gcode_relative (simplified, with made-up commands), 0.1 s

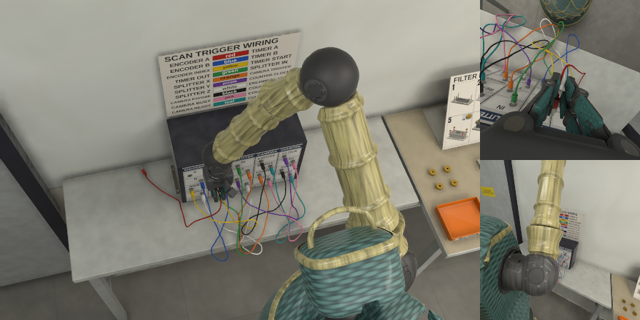R 572 -115 249, 2 -1 -100, 40 92 0, 11. Base. Camera 11 340 1729, 36 -34 -87, -65 -76 3

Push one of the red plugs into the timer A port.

G91 G1 X-1.1 Y-14.5 Z-18.9 A-0.1 B-0.1 C-0.8 S0.0
